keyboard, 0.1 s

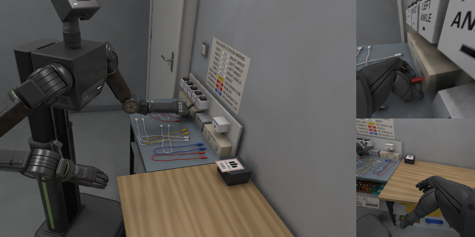R -234 647 676, -3 85 53, 100 0 5, 81, tips 13 -10 103, 18 89 104, 3 90 105, -11 90 102, -24 88 86. L 163 827 1491, 61 75 25, 39 -1 -92, 11, tips 15 -23 91, 14 -56 91, 5 -36 61, -8 -33 55, -18 -33 50. Base. Camera 843, 5 49 87, 100 -10 0

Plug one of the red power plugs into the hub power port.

L> a3 r4 s1 ring 0 -1 1
